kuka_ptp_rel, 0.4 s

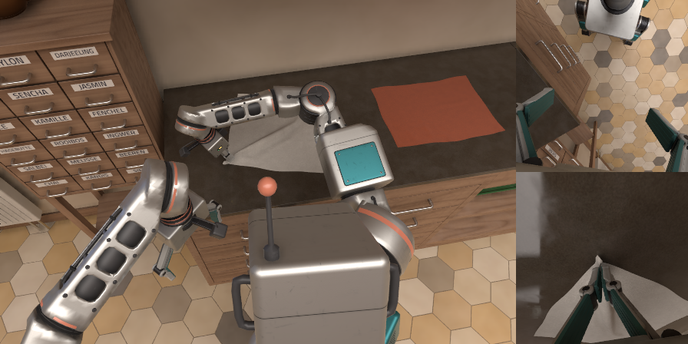R joints 132 37 -112 89 -127 129 105, 622 -350 26, -9 -34 -94, 97 -26 0, 2. L joints 147 10 -82 92 -95 127 -136, 419 -3 233, 0 0 -100, 0 100 0, 144. Torso joints 162. Camera 127 122 942, 34 -43 -83, -81 -58 -3

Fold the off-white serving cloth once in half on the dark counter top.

R: PTP_REL {A1 -0.14, A2 -1.49, A3 3.43, A4 9.46, A5 0.92, A6 -0.40, A7 2.97}
R: GRIP(0.0)
